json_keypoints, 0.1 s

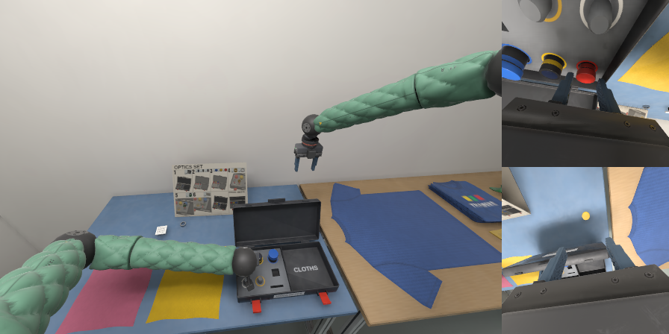R 881 -232 349, -1 0 -100, 13 -99 0, 69. L 605 40 65, 55 3 -84, -6 100 0, 41. Base. Camera 155 1 836, 83 2 -56, 2 -100 0
{"right": {"points": [881.9, -231.9, 469.3, 875.4, -187.6, 349.4, 886.5, -275.9, 349.2]}, "left": {"points": [539.5, 36.0, 165.2, 603.2, 70.7, 64.8, 606.8, 9.4, 64.7]}, "base": [0.0, 0.0, 0.000]}

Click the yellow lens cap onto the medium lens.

{"right": {"points": [887.7, -231.9, 450.4, 878.4, -187.5, 330.7, 889.9, -275.8, 330.2]}, "left": {"points": [532.7, 51.3, 196.1, 593.6, 85.3, 93.7, 597.2, 24.0, 93.9]}}
